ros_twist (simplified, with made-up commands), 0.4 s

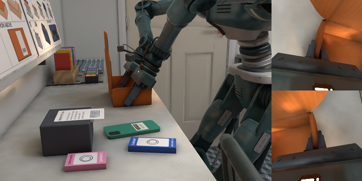R 485 -115 20, 59 -1 -81, 0 -100 1, 9. L 484 92 19, 58 0 -82, 2 -100 1, 14. Base. Camera 613 1005 302, -17 -95 -26, -98 18 -3

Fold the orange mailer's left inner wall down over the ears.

right_twist: {linear: {x: 0.000, y: 0.001, z: 0.001}, angular: {x: 0.00, y: 0.00, z: 0.00}}
right_gripper: {position: 0.000}
left_twist: {linear: {x: 0.000, y: -0.001, z: -0.004}, angular: {x: 0.01, y: -0.01, z: -0.01}}
left_gripper: {position: 0.011}
cmd_vel: {linear: {x: 0.000, y: 0.000}, angular: {z: 0.000}}
